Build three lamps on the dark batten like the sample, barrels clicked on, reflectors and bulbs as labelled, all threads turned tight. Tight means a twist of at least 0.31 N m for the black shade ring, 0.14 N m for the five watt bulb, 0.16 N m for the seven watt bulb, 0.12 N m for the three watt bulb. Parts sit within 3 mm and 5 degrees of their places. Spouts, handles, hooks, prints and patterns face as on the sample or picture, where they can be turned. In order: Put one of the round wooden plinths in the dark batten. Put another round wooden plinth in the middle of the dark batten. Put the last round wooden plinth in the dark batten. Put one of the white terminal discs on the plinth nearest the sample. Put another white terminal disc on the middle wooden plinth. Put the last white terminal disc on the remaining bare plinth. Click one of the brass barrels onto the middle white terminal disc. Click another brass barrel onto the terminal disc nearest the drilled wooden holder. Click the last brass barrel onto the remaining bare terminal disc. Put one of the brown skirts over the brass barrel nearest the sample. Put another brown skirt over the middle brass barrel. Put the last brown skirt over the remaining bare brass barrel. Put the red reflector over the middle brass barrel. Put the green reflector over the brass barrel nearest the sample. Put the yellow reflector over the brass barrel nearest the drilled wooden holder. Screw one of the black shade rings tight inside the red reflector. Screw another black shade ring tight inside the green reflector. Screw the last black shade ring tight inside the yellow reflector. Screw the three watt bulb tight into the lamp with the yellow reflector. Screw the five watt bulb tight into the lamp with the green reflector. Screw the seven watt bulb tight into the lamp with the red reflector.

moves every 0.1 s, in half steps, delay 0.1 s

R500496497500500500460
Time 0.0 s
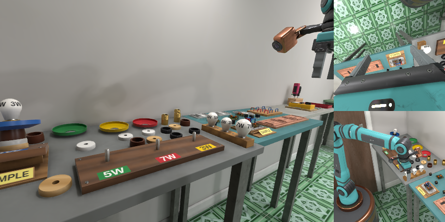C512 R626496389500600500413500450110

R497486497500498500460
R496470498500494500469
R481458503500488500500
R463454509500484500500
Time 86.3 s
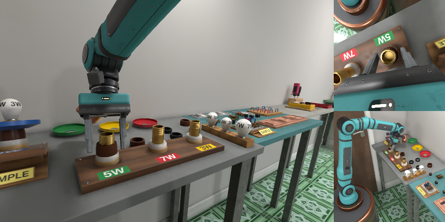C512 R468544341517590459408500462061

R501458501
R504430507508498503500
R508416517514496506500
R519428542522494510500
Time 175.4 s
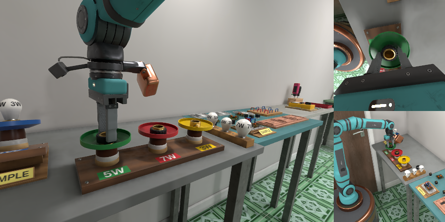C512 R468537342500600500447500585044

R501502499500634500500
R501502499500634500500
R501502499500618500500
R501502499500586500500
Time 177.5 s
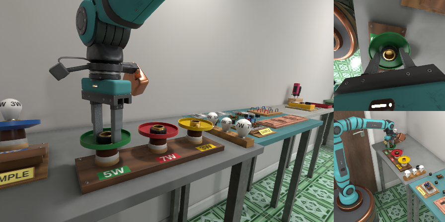C512 R468537342500600500408500539054

R501496499500366500500
R501498499500366500500
R501498499501368501500
R501498499500368503500
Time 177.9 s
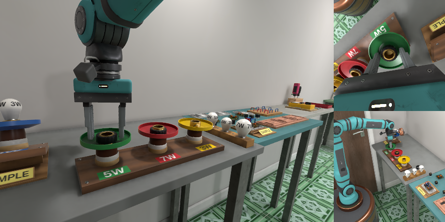C512 R468537342501600500409501459054

R501496499499366501500
R503498500500366500500
R501498499500366500500
R501498499500368500500
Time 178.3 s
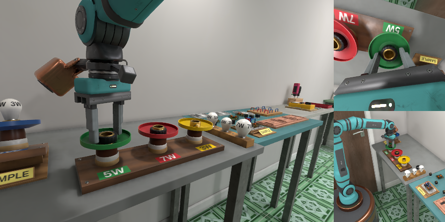C512 R468537342500600501468501405054

R501496499500368500500
R501498501500368500500
R501498499499366499500
R501498499499366499500
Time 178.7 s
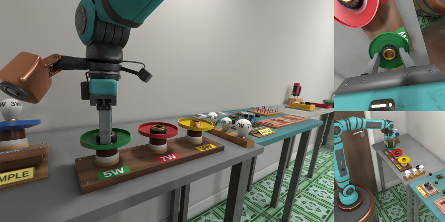C512 R468537342500600501546501411054

R501498499499366499500
R503496500500368500500
R503496500500368500500
R501496499500368500500
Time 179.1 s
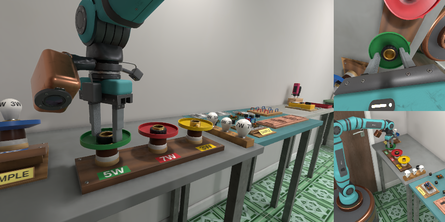C512 R468537342500600500593500464054

R500498500499366499500
R500498500499382499500
R500498500501414499500
R501498499501450499484
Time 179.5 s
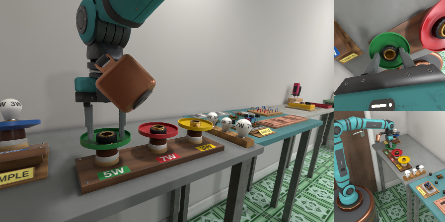C512 R468537342500600500588500548054

R503496497500478500500
R501498499500492500500
hold
R501498499500500500493
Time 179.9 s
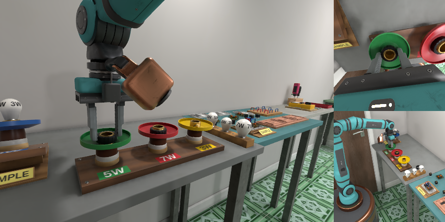C512 R468537342500600500579500561044

R501498499500502500504
hold
hold
R501498499500500500500
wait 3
R501498499500544500500
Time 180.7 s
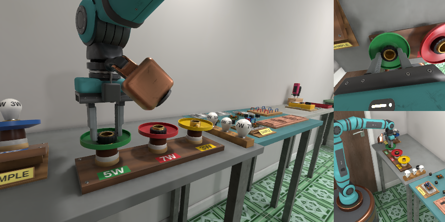C512 R468537342500600500580500561044

R501498499500590500500
R501498499500626500500
R501498499500632500500
R500498497500634500500
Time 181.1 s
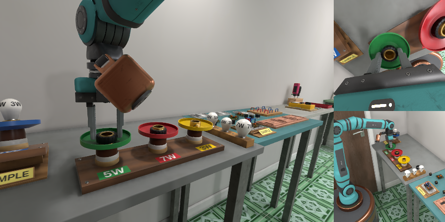C512 R468537342500600500599500513044

R500498497500634500500
R500498497500634500500
R499498499500632500500
R499498499500632500500
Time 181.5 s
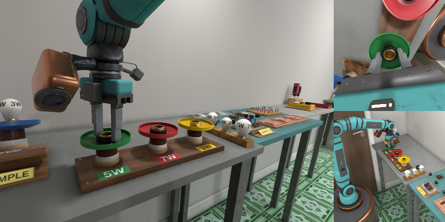C512 R468537342500600500577500436044

R499498499500632500500
R499498499501634501500
R497498500501634501500
R497498500501634501500
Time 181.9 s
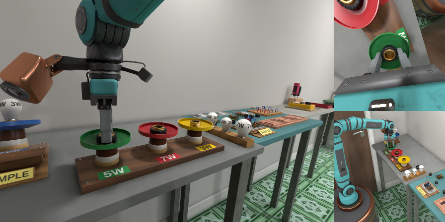C512 R468537342501600500506500400044

R497498500501632501500
R499498501501632501500
R499498501501632501500
R499498501501634501500
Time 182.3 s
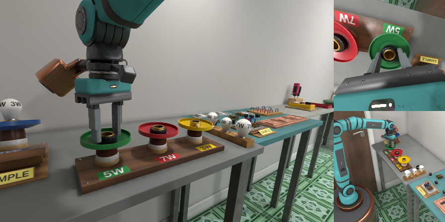C512 R468537342501600499432500427044

R499498501501634501500
R499498501503634500500
R500498503503634500500
R500498503503634500500
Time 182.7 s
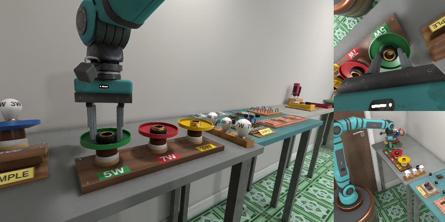C512 R468537342500600499400500499044

R500498503503632500500
R500498503501632499500
R501498501501632499500
R501498501501634499500
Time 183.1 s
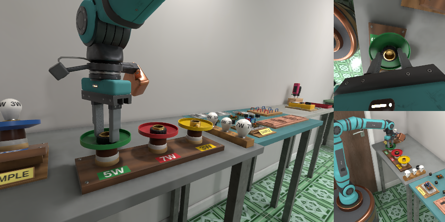C512 R468537342500600499431500572044

R501498501501634499500
R501496501501634499500
R503496500500634500500
R503496500500618500500
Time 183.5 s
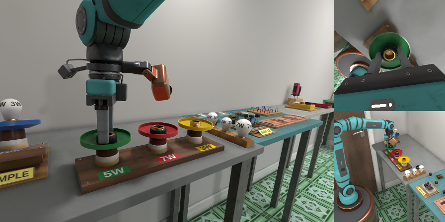C512 R468537342500600500506500600044

R503496500500586500500
R503496500500550500510
R503496500500522500500
hold
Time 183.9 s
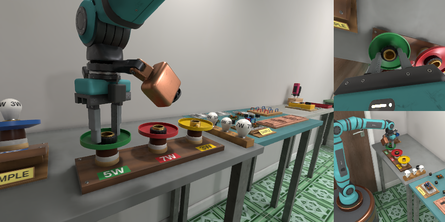C512 R468537342500600500553500585054

R501498499
hold
hold
R501498499500454500500
R501498499500410500500
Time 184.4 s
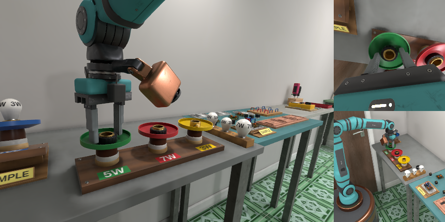C512 R468537342500600500554500584054

R501498499500374500500
R501498499500368500500
R501498499500366500500
R501496499501366501500
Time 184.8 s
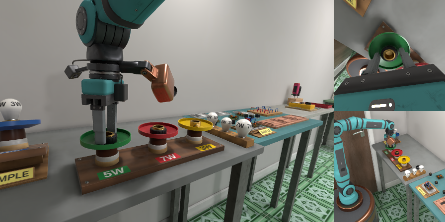C512 R468537342500600500484500599054

R501496499501366501500
R501496499501366501500
R501498499500368500500
R500498500500368500500
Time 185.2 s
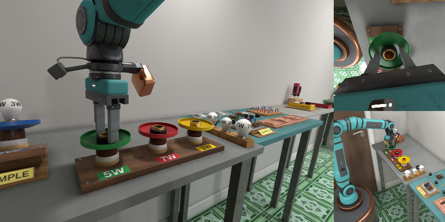C512 R468537342500600500417500556054

R501498499501368501500
R501498499501366501500
R503498497501366501500
R501498499500366500500
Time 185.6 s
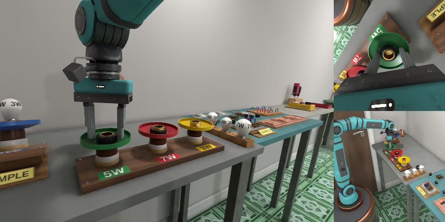C512 R468537342500600500402500478054

R503498500500368500500
R503496500499368501500
R501496499499368501500
R501496499499366501500
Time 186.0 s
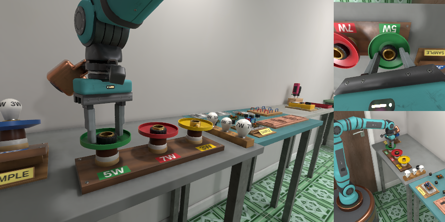C512 R468537342500600500449500414054

R501498499500366500500
R501498499500366500500
R501498499500368500500
R501498499500368500500
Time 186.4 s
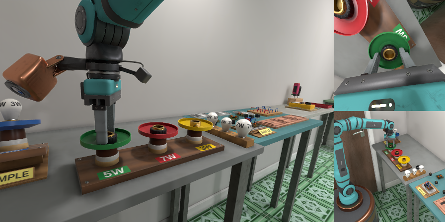C512 R468537342500600501528501404054

R501498499500368500500
R501498499499366499500
R501498499499366499500
R503498500499366499500
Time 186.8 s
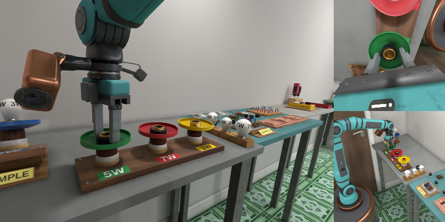C512 R468537342500600500589500454054

R503498500500368500500
R503498500500368500500
R501498499500382500500
R501498499501414499500
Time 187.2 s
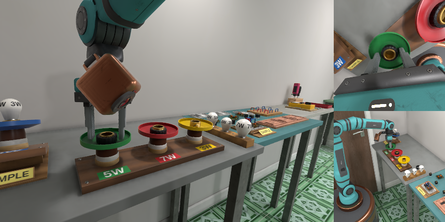C512 R468537342500600500594500533054

R501498499501450499483
hold
R501496499500494500500
hold
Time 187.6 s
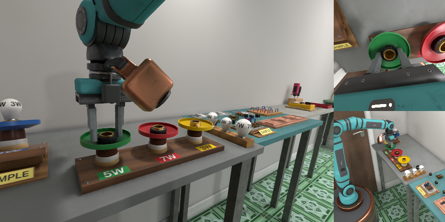C512 R468537342500600500580500560044

R501496499500500500500
R501496499500500500504
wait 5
R500496497500544500500
R500498497500590500500
R500498497500626500500
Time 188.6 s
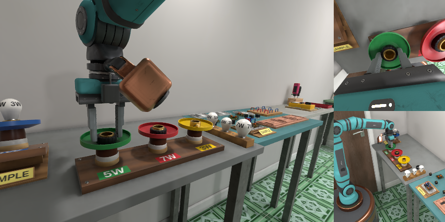C512 R468537342500600500591500542044

R500498497500634500500
R501498499500634500500
R501496499500634500500
R500496497500634500500
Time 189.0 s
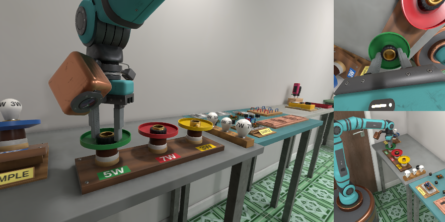C512 R468537342500600500593500462044

R500496497500634500500
R500496497499632501500
R499496499500632503500
R499496499501632501500
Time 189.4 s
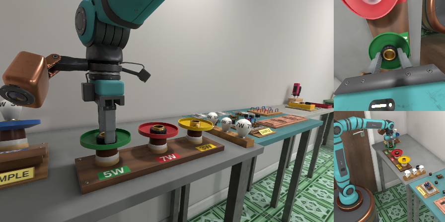C512 R468537342500600500536500407044

R499496499501634501500
R499496499501634501500
R500496500501634501500
R500496500501632501500
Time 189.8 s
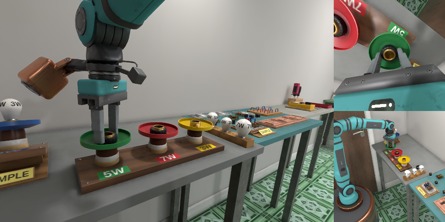C512 R468537342501600500457500410044

R500496500501632501500
R500496500501632501500
R499496499501634501500
R500496500501634501500
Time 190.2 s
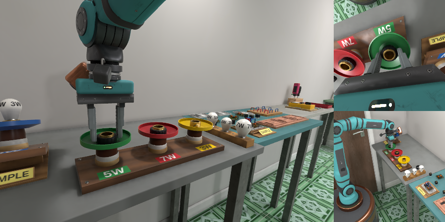C512 R468537342500600500405500469044

R501496499501634501500
R501496499501632499500
R501496499501632499500
R501496499500632500500
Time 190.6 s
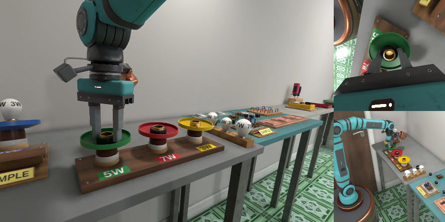C512 R468537342500600500412500548044

R501496499500634500500
R501496499500634500500
R501496499500634500500
R501496499500632500500
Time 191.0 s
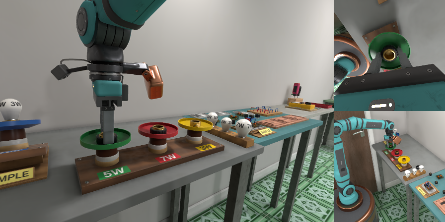C512 R468537342500600500475500597044

R501496499500632500500
R501496499500618500500
R501496499500586500500
R501496499500552500510
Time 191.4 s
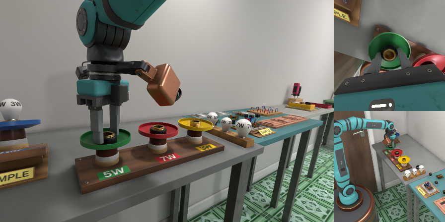C512 R468538342500600500545500589044

hold
hold
hold
hold
hold
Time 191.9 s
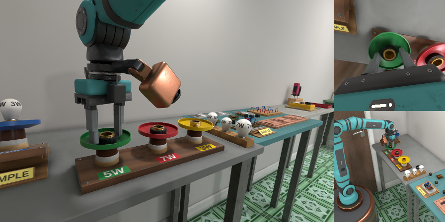C512 R468537342500600500554500584054

R501498499500456500500
R501498499500410500500
R500498500500376500500
R500498500500368500500
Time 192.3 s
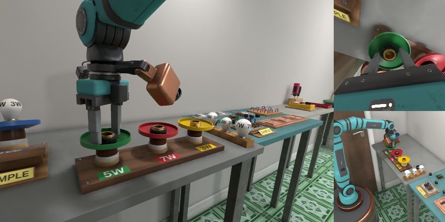C512 R468537342500600500515500599054

R501498499500368500500
R501496499501368501500
R501496499501368501500
R501496499501368501500
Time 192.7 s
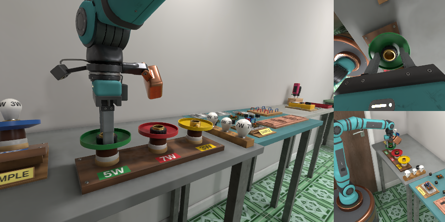C512 R468537342500600500439500579054

R501498499500368500500
R501498499500368500500
R501498499501368501500
R501498499501368501500
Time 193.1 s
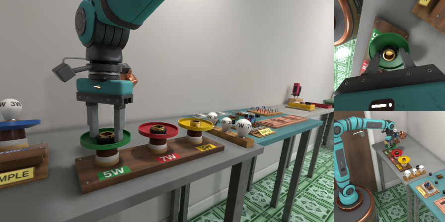C512 R468537342501600500401501510054

R501498499501368501500
R501498499500368500500
R501498499500368500500
R501496499499368501500
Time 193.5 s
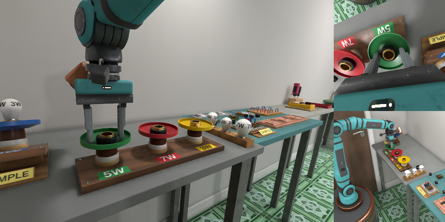C512 R468537342501600500424501435054

R501496499499368501500
R503498500499370501500
R503498500500370500500
R503498500500368500500
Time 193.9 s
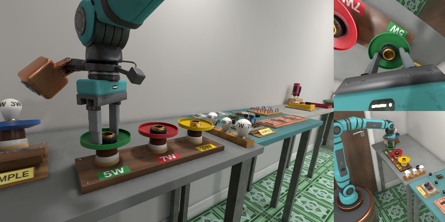C512 R468537342500600500494500400054

R501498499500368500500
R501498499500368500500
R501498499500368500500
R501498499499368499500
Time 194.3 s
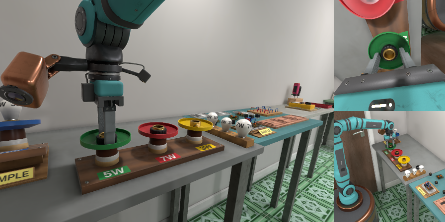C512 R468537342500600501568501427054

R501498499499368499500
R501498499499368499500
R503496500500368500500
R503496500500368500500
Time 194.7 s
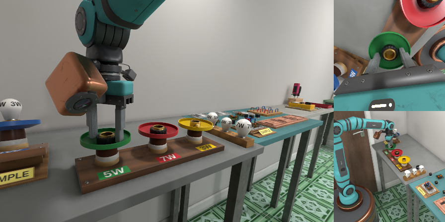C512 R468537342500600500600500499054

R503498500500384500500
R501498499500416500500
R501498499501450499482
hold
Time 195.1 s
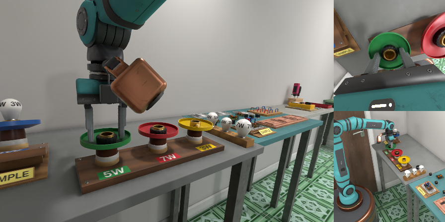C512 R468537342500600500584500554046

hold
R501498499500500500500
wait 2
R501498499500546500500
R501498499500592500500
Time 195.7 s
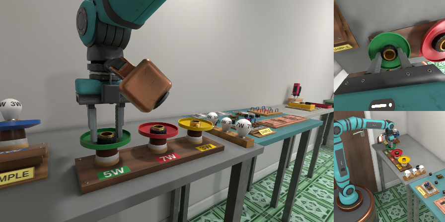C512 R468537342500600500583500556044

R499498499500628500500
R499498499500632500500
R499498499500634500500
R500498500500634500500
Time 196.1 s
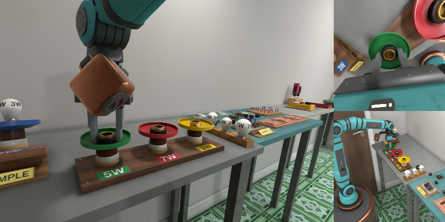C512 R468537342500600500599500486044

R501498499500634500500
R501498499500634500500
R501498499500634500500
R499498499500634500500
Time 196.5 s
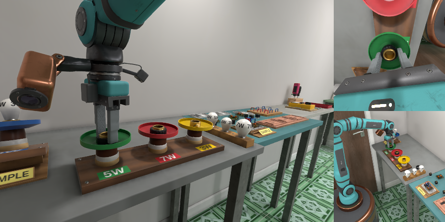C512 R468537342500600500557500418044

R499498499499634501500
R499498499499634501500
R500498500500634503500
R500498500501634501500
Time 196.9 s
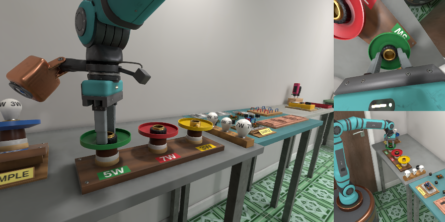C512 R468538342501600500479500402044

R501498499501634501500
R501498499501634501500
R501498499501634501500
R501498499501634501500
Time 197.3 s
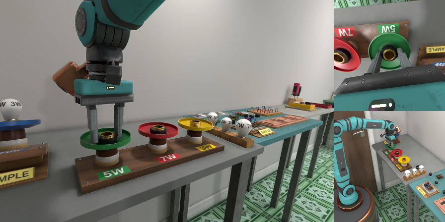C512 R468538342501600500420500440044

R501498499501634501500
R501498499501634501500
R500498497501634501500
R500498497501634501500
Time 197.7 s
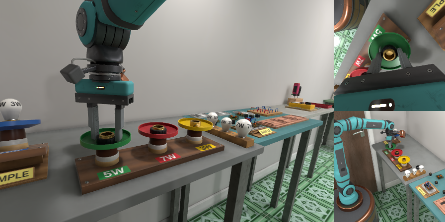C512 R468538342500600500404500528044

R500498497501632501500
R501498499500620500500
R500498500500602500500
R500498500500580500500
